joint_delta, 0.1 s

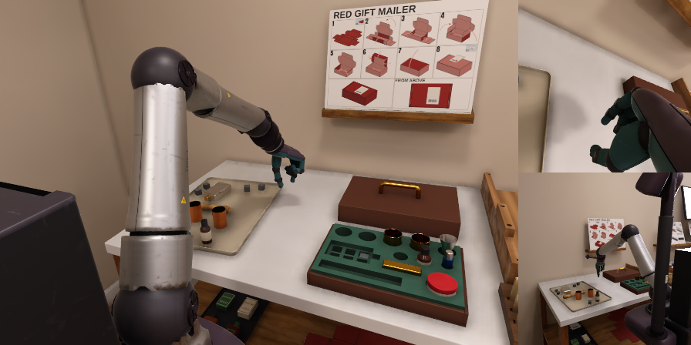R joints -21 32 -19 85 -16 33 44, 660 31 100, 0 0 -100, 90 -43 0, 19, tips 15 23 124, 15 71 125, 6 43 74, -10 40 66, -22 39 59. Torso joints 568. Base. Camera -203 -313 521, 82 42 -39, 42 -90 -7

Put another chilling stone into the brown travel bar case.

R543545586417528494383501t500500500i500500500m500500500r500500499l500500500 B500500500
